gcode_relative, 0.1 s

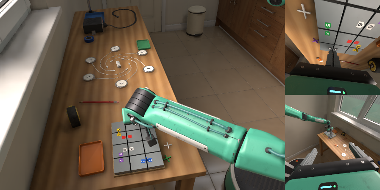R 575 -69 473, 2 90 -43, 95 12 30, 110. L 589 518 54, 37 -38 -85, 71 70 0, 2. Camera 259 910 612, 47 -59 -65, -81 -59 -5

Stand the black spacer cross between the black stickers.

T2 G91 G1 X0.0 Y0.0 Z0.0 A0.0 B0.0 C0.0 S0.0
